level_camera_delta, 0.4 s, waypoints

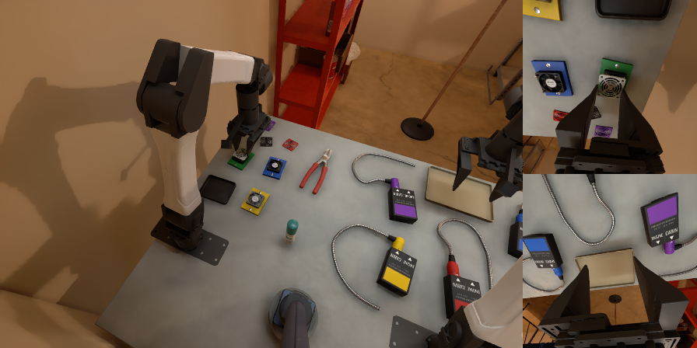R 497 517 317, 0 100 -5, -92 2 40, 75. L -57 590 509, 0 100 -1, -86 1 51, 39. Camera 635, 0 81 58, 100 0 0

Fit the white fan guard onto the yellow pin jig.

R500500500 L533486397501499499496
